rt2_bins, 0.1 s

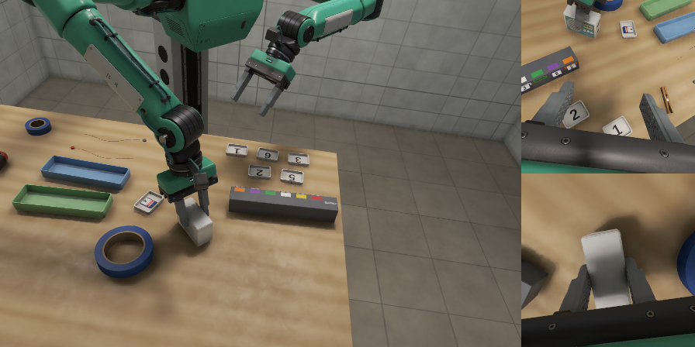R 629 -504 870, 21 -1 -98, -11 -99 -1, 40. L 526 -260 1012, 6 -71 -70, -100 -8 -1, 80. Camera 1059 -813 1477, -48 57 -67, 70 71 10

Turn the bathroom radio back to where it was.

0 128 128 128 128 129 128 126 128 128 128 128 128 128 70
